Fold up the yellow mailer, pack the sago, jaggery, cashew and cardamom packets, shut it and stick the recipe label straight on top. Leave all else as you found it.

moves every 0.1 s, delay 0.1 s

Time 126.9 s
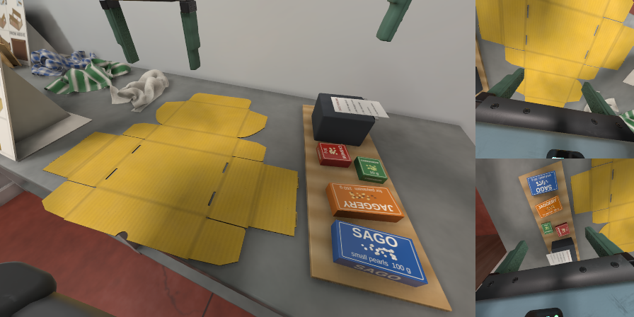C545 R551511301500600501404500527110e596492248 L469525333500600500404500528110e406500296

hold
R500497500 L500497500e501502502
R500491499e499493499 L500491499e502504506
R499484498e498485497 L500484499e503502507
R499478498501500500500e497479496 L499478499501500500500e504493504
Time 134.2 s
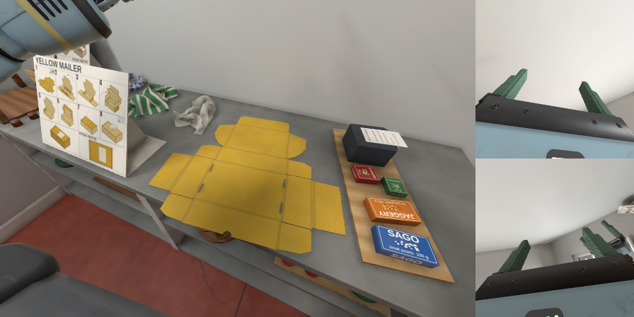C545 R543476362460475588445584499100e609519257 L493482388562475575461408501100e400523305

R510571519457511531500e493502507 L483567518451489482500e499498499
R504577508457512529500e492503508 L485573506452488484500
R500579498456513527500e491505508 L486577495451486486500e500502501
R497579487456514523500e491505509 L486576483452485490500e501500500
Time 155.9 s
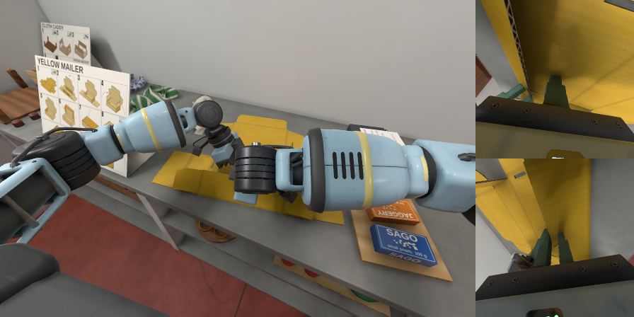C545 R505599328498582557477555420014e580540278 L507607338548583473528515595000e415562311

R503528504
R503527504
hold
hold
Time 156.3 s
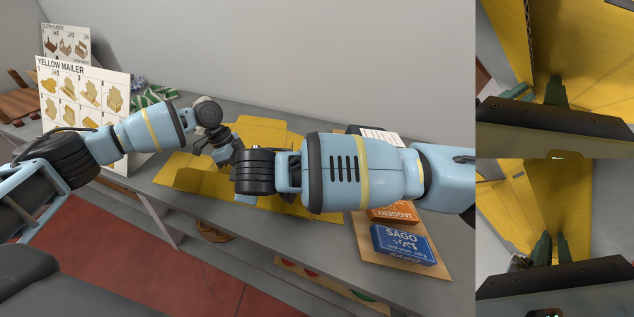C545 R505601329498582557477555420012e580541278 L507607338548583473528515595000e416562311

hold
hold
R500500495496500501518 L501509501
R498484488494500501500 L501507501
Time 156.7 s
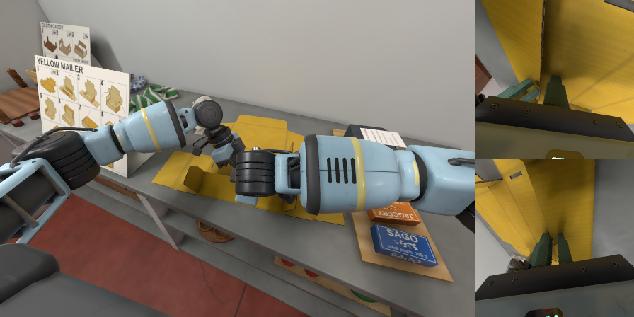C545 R505602329498582557477555420012e580542277 L507607338548583472528515595000e415562311

R495474474488500503500
R495470461481500505500e507483497
R506470456478501505500e517483493 L501507501
R520475455478501503491e523487490
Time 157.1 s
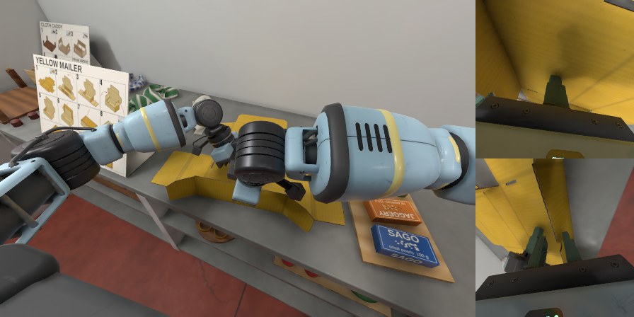C545 R504591316494592539475536410030e582535276 L507606337548583472528516595000e415561310

R529485455483501500500e529491487
R533496453489501498492e531495485
R534502453493501497500
R532504456494501497500
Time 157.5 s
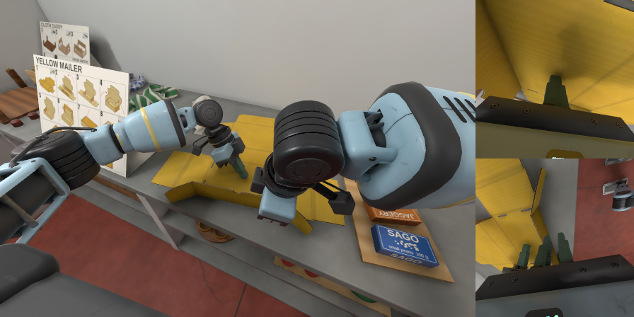C545 R517586297495598520473518405014e593531271 L507606337548583472528516595000e415561310

R520503473
R508502490498500499500
R501501499
hold
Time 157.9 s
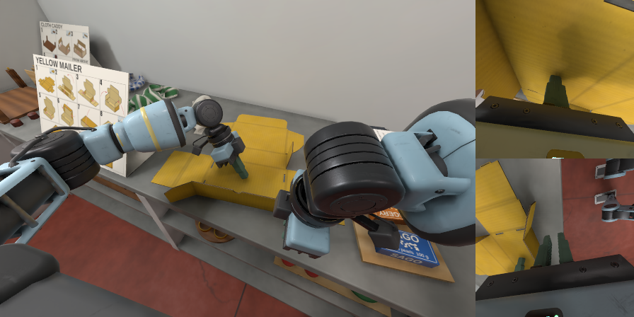C545 R524586287497599516473515405014e602532266 L507606337548583472528516595000e415561311

hold
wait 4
R505501509500498500500
R509506515500497500500
R507527512501498500500
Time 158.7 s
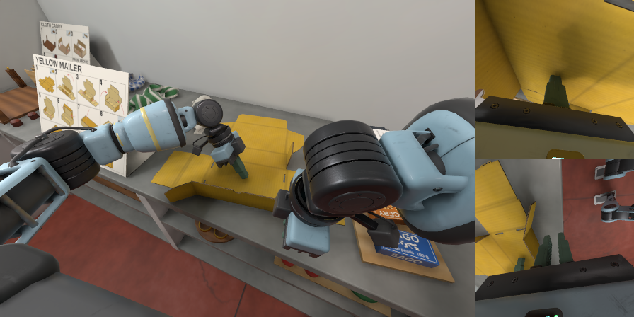C545 R524586287497599516473514405014e602532266 L507606337548583472528516595000e415561311

R504547504503499499500e501523501
R508546500504500499500
R515533501503500499500
R521517505
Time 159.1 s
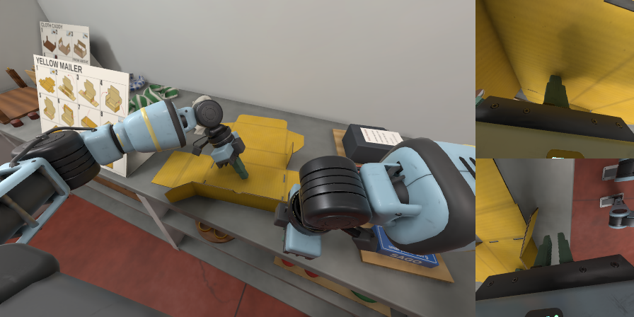C545 R527602291498598519476518405014e604540265 L507607337548583472528516595000e415561310

R522506509
R522501518
R522500525500500500506
R516500527
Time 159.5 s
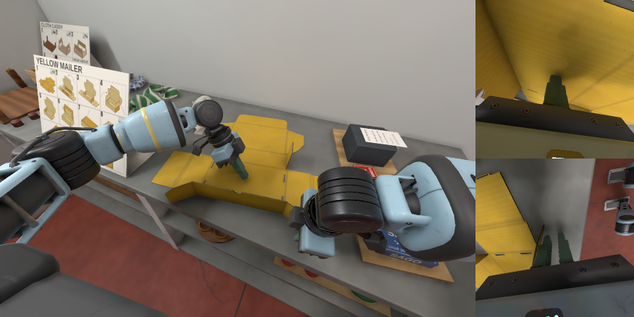C545 R536606295498598520476519405014e610543260 L507607337548583472528516595000e415561311

R508500526499500501523e498497502
R499498524495500501500
R492495522491500502520
R482490519488500503500
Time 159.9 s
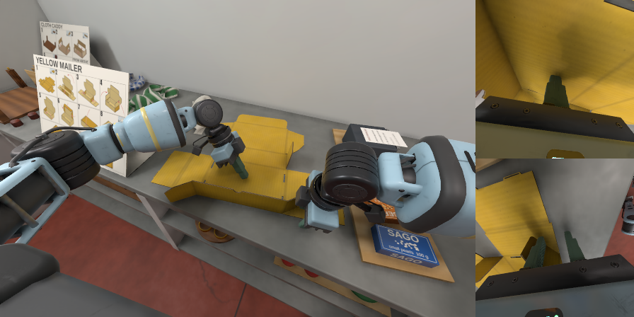C545 R540606304498598518476517405038e609542261 L507606337548583472528516595000e415561311

R476489517489500503500
R472492515493500502500
R470498512498500501485
R468500508500500501500e472498515 L501507500
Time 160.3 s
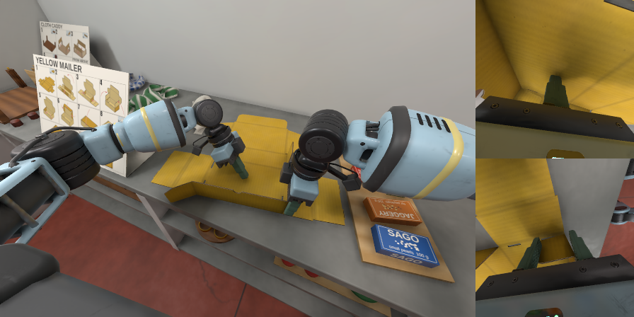C545 R532602312494600503476501403054e598542269 L507606337548583472528516595000e415561310

R467500506501501501460
R476500499501501500461
R486500492
R495500493
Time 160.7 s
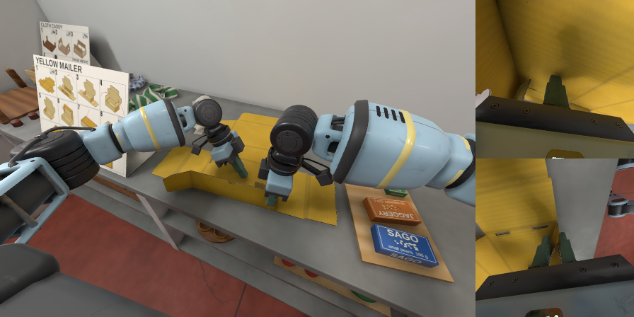C545 R520601314494600501475499403019e589541274 L506606338548584473527515595000e415561311

R496500496501499501514
hold
hold
R501501500
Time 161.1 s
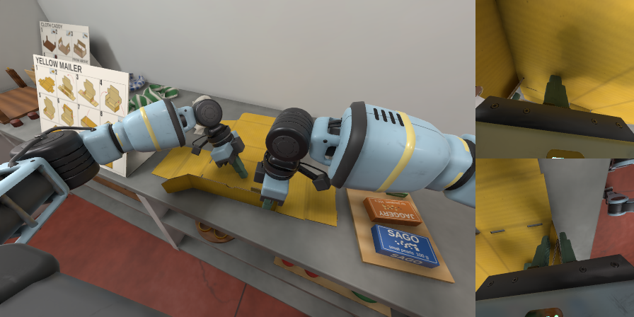C545 R518601311494600502475500403022e589541273 L507607338548584473527515595000e415561310

R501501501500499501522
R502501504
R503501509500500500530
R504501512
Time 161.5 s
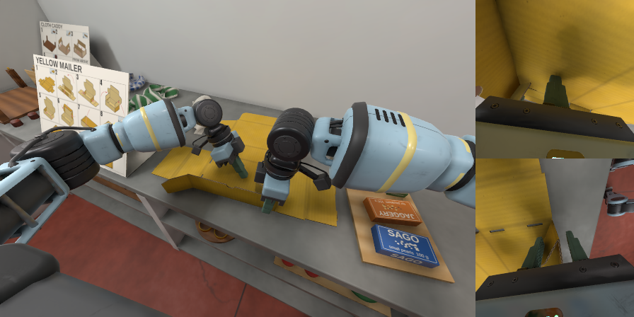C545 R518601311493600502476500403043e590541273 L507607338548584473527515595000e415561310

R503500513500500500526
R503500514
R503500513
R503500508
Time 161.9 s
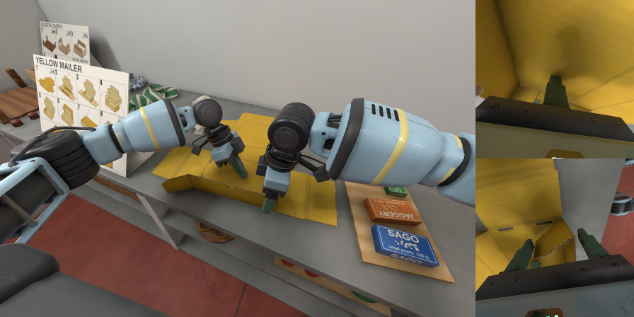C545 R519601317493600502475500403084e588542274 L507607338548584473527515595000e415561310

R501500501500500500482
R498501491
R496501483500500500463e505497498 L500503498501500501510
R496501482e505496498 L490485498505499502509
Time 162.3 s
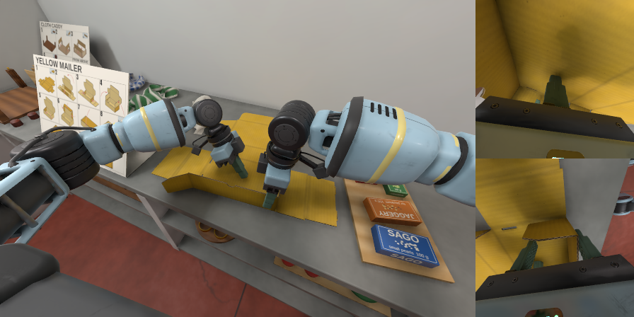C545 R520601317494600502475500403066e588542274 L507607338548584473527515595000e415561310

R496500486500500500462 L478464497510499504514
R497500491 L468453493513499507500
R499500496500500500474 L463458484512499510500e468468492
L459470475508499513500e468473489
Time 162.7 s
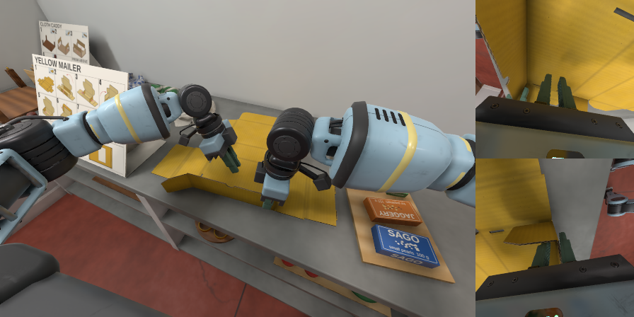C545 R518601311493600502476500403019e589541273 L500597336544588483526506596014e406553309

L456481467505500516500e471477488
L455489460505500516500
L457494458507500515500
R500503501 L461501456511500512500
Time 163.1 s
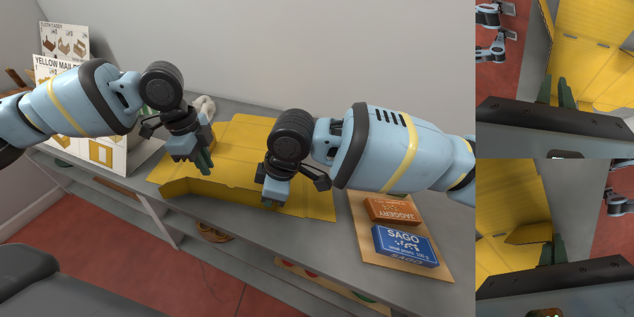C545 R518601311493600502476500403003e590541273 L480585323523597496524498597014e393543304

R500505501 L468506457513499509500
L481506472508499505500
L493503490
hold
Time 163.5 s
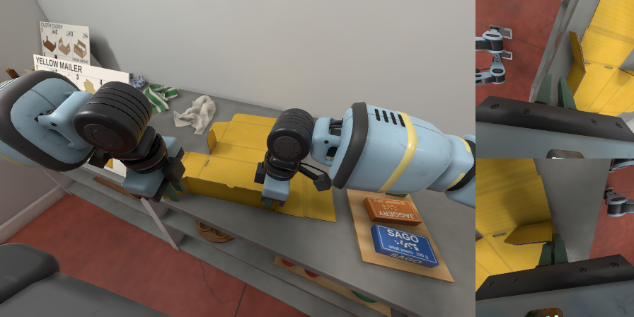C545 R518601311494600502476501403003e590541273 L466586307511599513524485596014e384542298

hold
L492500504
L485504507500500500500
L489526505502500500500e488508490
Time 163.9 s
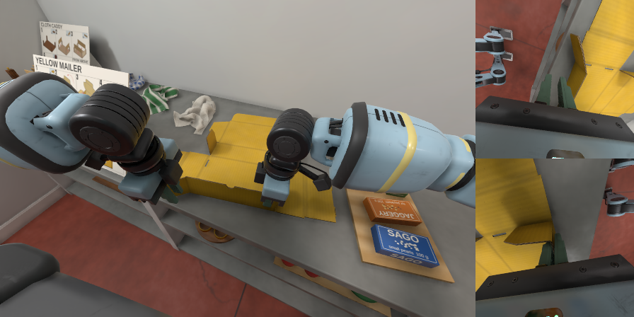C545 R518601311493600502476500403003e589541273 L465586307510599512524486596014e382542296

L495547501504500499500e493515492
L493545503504501499500
L487532507
L484516513501500500500
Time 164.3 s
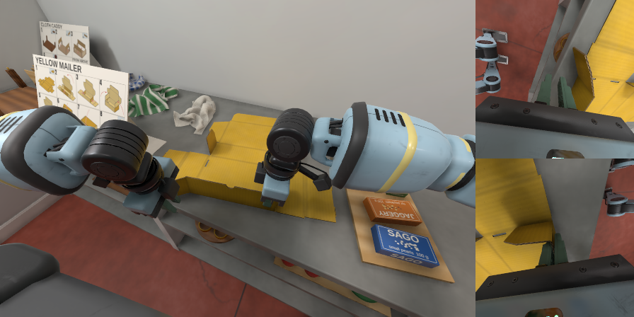C545 R518601311493600502476500403003e589541273 L461601308511598516524482595014e377547292

L485506518
L489501526
L492500533500500500506
L499500531
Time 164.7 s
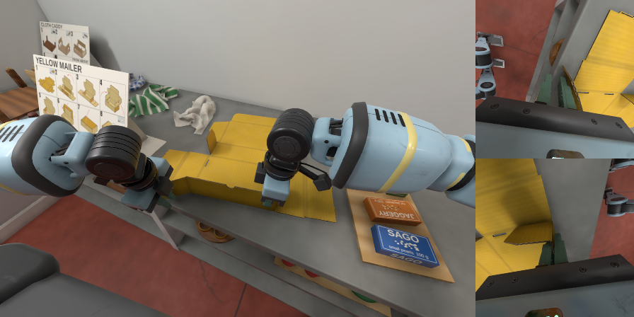C545 R518601311494600502476500403003e589541273 L455605316511598517524481595014e373548288

L505500527500500500518
L511498520495500501500
L517495515490499503520
L525491509488500503500
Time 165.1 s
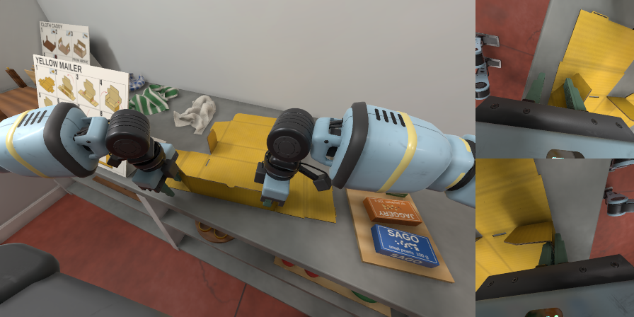C545 R518601311494600502475500403003e590541273 L456605328511599513524484596037e378548292

L529488503489500503500e533494525
L531491499493500502500e531494521
L532497497498500500485
L531501493
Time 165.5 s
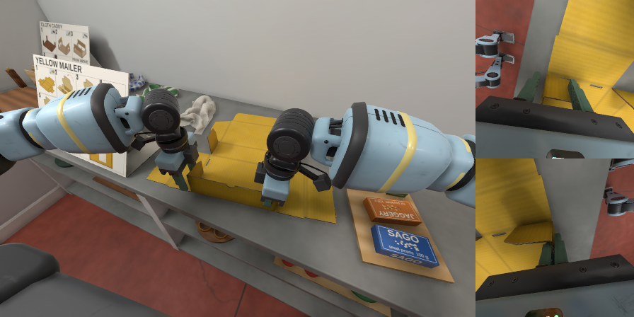C545 R518601311493600502475500403003e589541273 L468601329506600498525500597054e391547303

L528501489500500500460
L516499486500500500461
L506498486
L501499491
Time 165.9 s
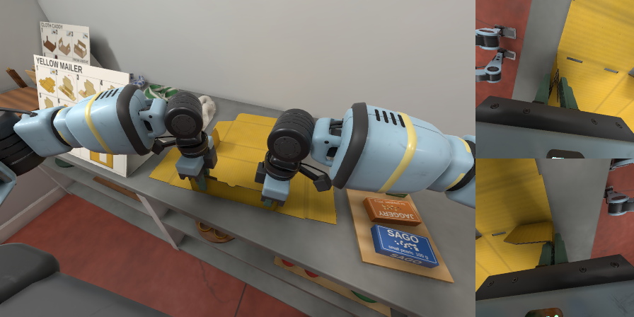C545 R518601312494600502474500403003e590541273 L478601326506600498524500597018e399548307

L502499495500501499512
hold
hold
hold
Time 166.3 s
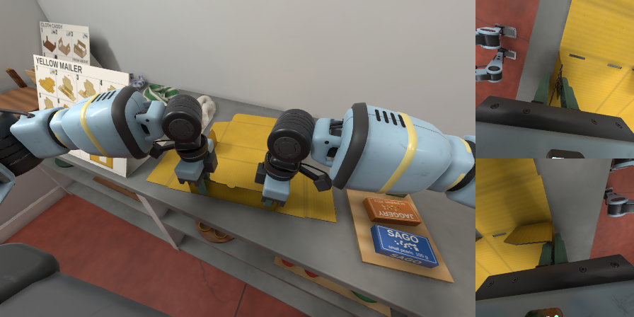C545 R518601311494600502476500403003e589541273 L479600322506600499524500597022e399548307

L499500502500500500522
L500500505
L502500509500500500530
L503501512
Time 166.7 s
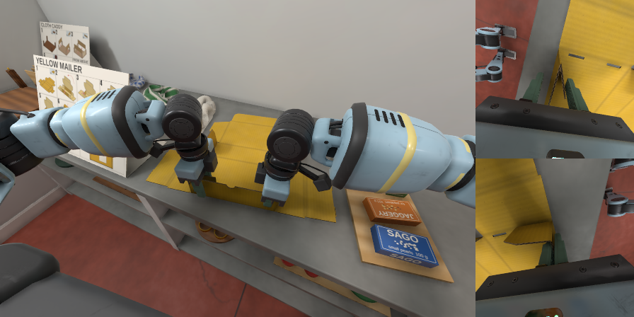C545 R518601311494600502476500403003e589541273 L479600323506600499525500597044e399548307

L503501514500500500526
L503501514
R499505500 L502500512
L501500507
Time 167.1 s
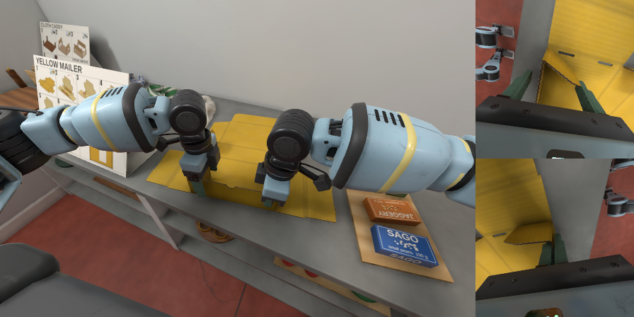C545 R518601311494600502476500403003e589541273 L480600328507600499525500597084e401548308

L500496503
L500476502e500486501
L499456503500498500494e500476501
L498457508499490500500
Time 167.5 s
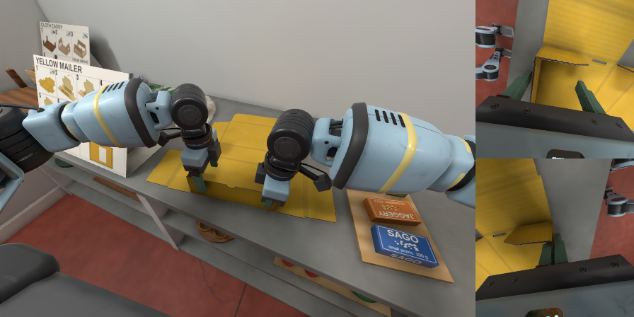C545 R518601311494600502476501403003e590541273 L480596330507600499525500597084e402546308

L497471515498481501489
L497486523498474502500
L498493528499470502495
L498498528499468501500
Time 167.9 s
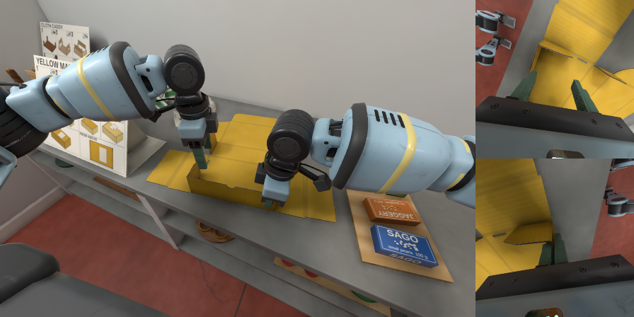C545 R518601311494600502476501403003e589541273 L479583336506600498500502600067e404539309

L498500526500469501496e511494504
L499501528500469502500
L500501530500469502496
L499502531500469502500
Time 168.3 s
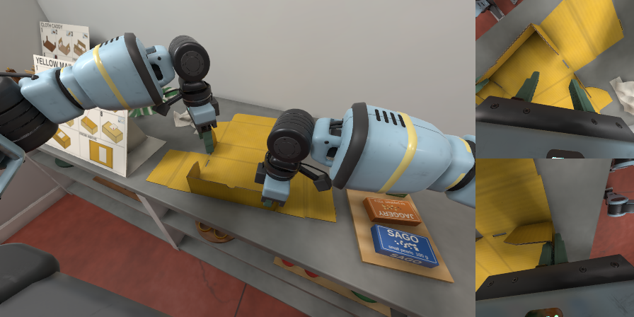C545 R518601311494600502476501403003e590541273 L479581348504600500455502589058e409537311

L499503530500469502496
L500503530500469501500
L501505533501470501496
L504509541503472500500e531500505
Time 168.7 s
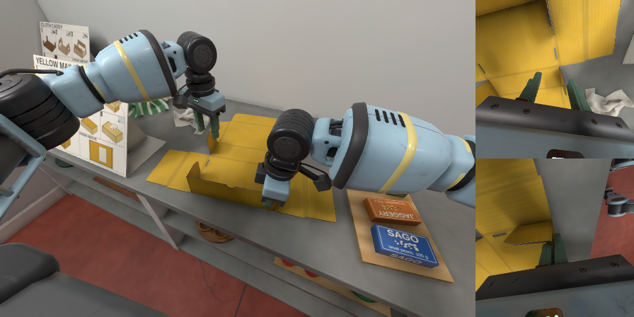C545 R518601311494600502476501403003e589541273 L479582359501600500423501563050e418538313

L507512547505473499500e538500504
L505509534505482499500
L502504514503493499500
hold
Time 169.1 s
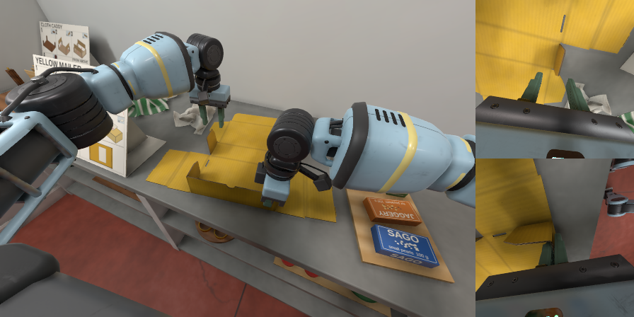C545 R518601311494600502476500403003e589541273 L481586377501600504403500525046e431538315

hold
hold
L500501501
hold
L500502502
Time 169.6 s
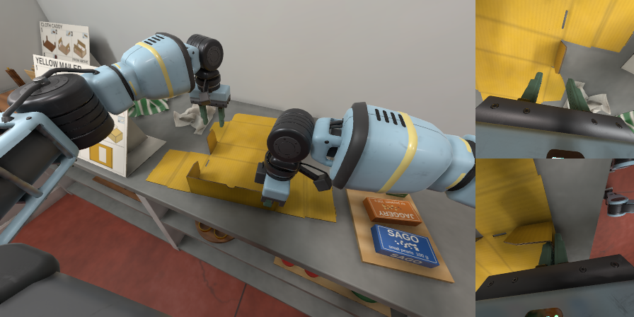C545 R518601311494600502476501403003e589541273 L481586378501600506403500524046e431538315

hold
hold
hold
R499505500499500500505 L501514501499500500496
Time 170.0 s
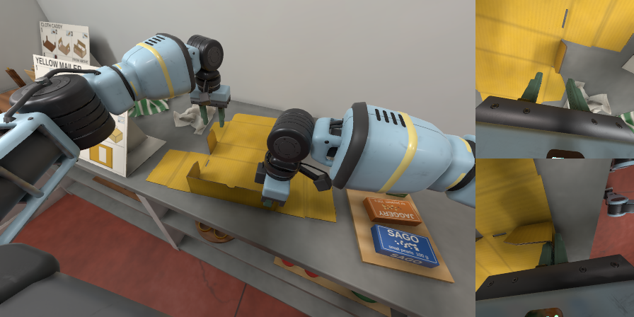C545 R518601311494600502476501403003e589541273 L481587378501600506403500524046e432538315

L501527502
L500531502500500500496
R499505500500500500500 L500525502501500500496
L500516501
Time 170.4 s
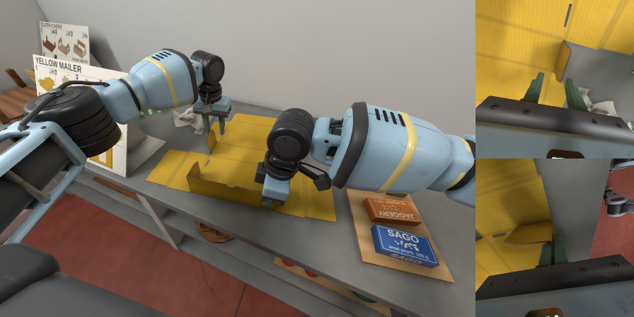C545 R518601311494600502476500403003e589541273 L482596378502600505403500524038e432543315

L500506501500500500496
hold
L500500500500500500496
hold
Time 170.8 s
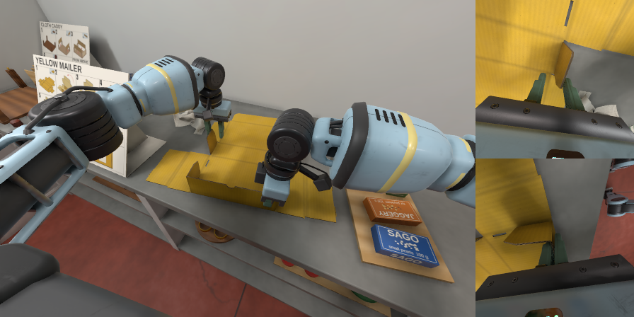C545 R518601311494600502476500403003e589541273 L482599379501600505403500524030e433545315

L500500501500500500496
hold
L500500500499500500496
hold
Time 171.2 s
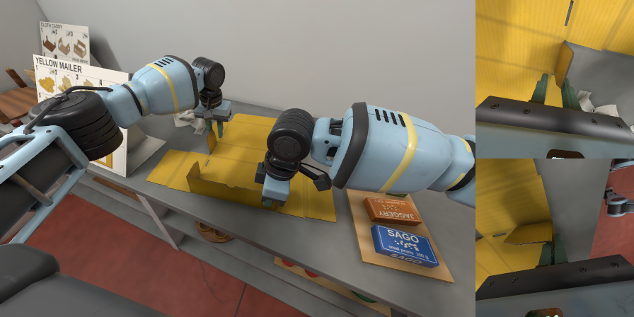C545 R518601311494600502476500403003e589541273 L482599379501600505403500524022e433545315

L500501500500500500496
L500501501
L500501501500500500496
hold
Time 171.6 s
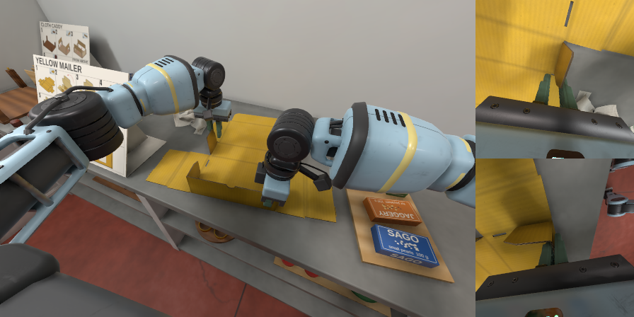C545 R518601311494600502476500403003e589541273 L482599379501600505403500524014e433545315

L500501500500500500496
hold
L499500501500500500497
hold
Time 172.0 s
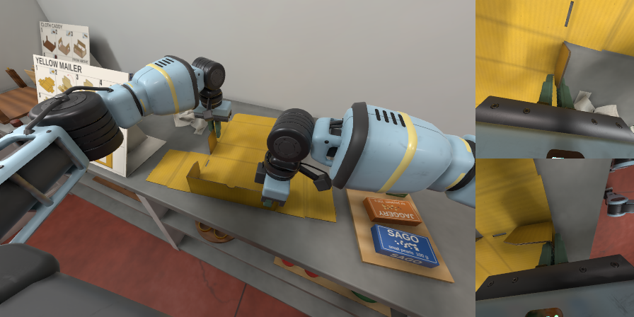C545 R518601311494600502476500403003e589541273 L482599379501600505403500524004e433545315

L500500500501500500497
L499496499507500498500
L499493496514500497500e462495497
L498491494519500495505
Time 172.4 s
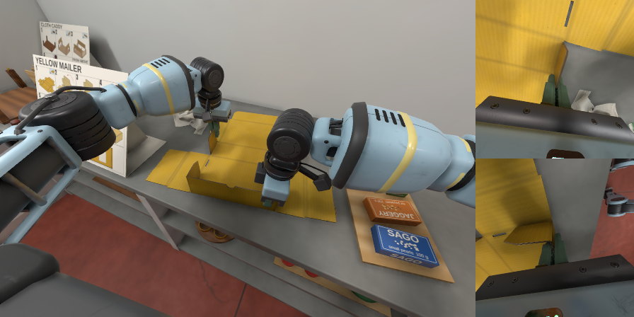C545 R518601311494600502476500403003e589541273 L481598378502600509403500524002e429545315

L497490491522500494500
L497490488522500494500
L497490486523501494500
L497494481517501495500
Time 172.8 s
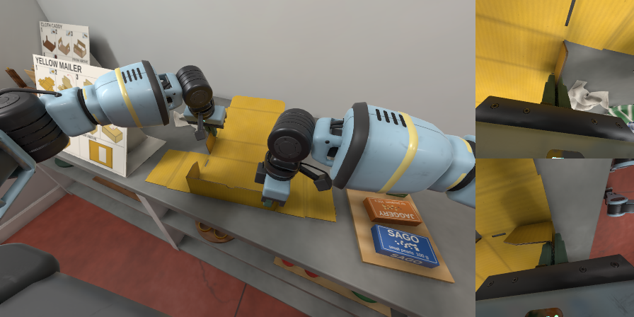C545 R518601311493600502476500403003e590541273 L480594375509591540403499524003e410543311

L497500476507501497500e478500491
L498506473
L498509471497502499505
L498516470
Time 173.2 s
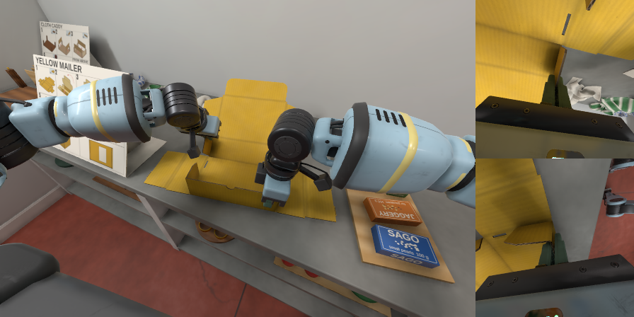C545 R518601311493600501477500403003e590541273 L477592366512582556403499523003e399544307

L498521472
L499524476
L500525481
L502522488
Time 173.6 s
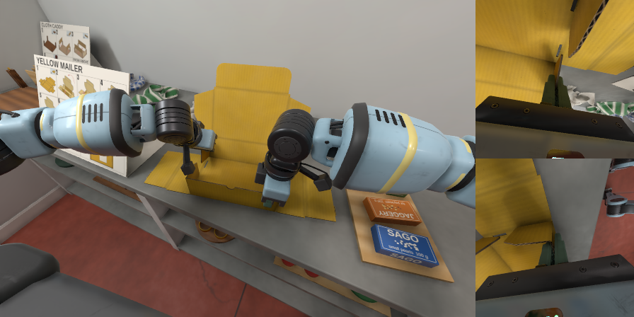C545 R518601311493600502477500403003e590541273 L475596357512582556403499522003e394546305

L502518493
R500505502500501500525 L503513497
hold
hold
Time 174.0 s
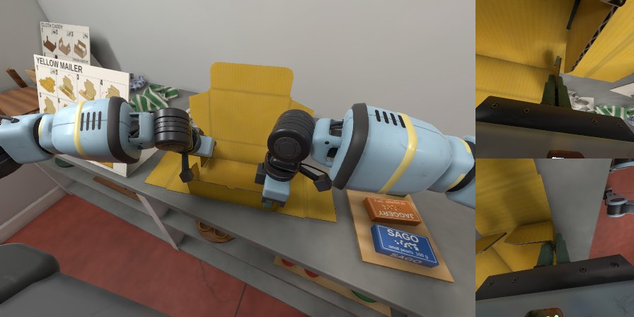C545 R518602311493600502476500403014e590541273 L475599354513583555403500523003e393547304

R499500501500501500500
hold
R500500501
R501497501
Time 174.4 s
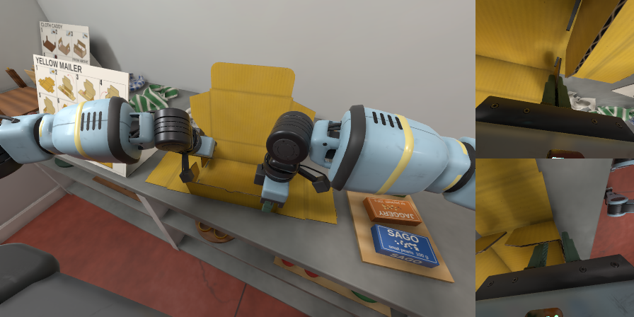C545 R518602311493600502475500403028e589542273 L475599354514583554403500524003e393547304

R501490501
R501475501500501500500
R504458502500503500500
R510456505499511501497
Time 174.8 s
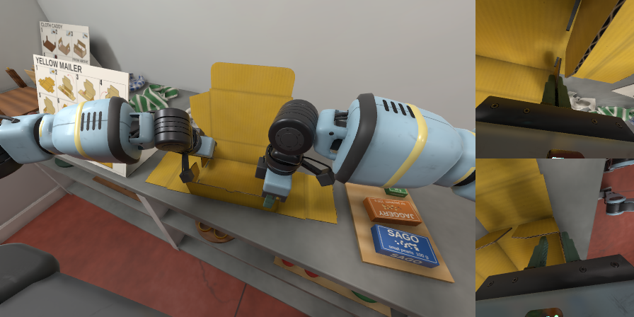C545 R518595311493600502474500403028e590539273 L475599354514583554403500524003e393547304

R518470508498523503500e513482492
R527486509497531504495
R534495508496534505500
R540500506495534505500
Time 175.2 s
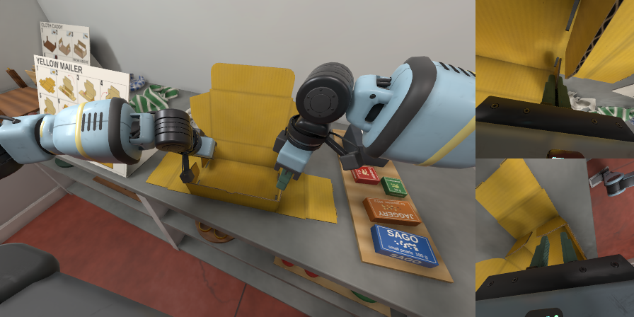C545 R527583314490599502443496418023e595532270 L475599354514583554403500524003e393547304

R545502505495534505500
R547503503495533505495
R548504503495533505500e531504475
R549504503495533505500e528502474 Le501501501
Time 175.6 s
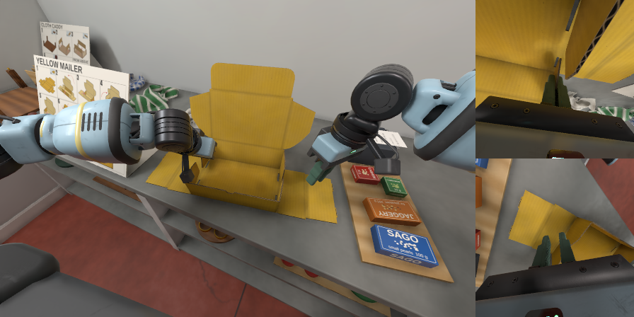C545 R546584316483599502411486457018e608535261 L475599354514583554403500524003e393547304

R548503504495533506500e526503474
R547502504495533506496e522503476
R548505504494534505500e520504476
R537503503496526504500
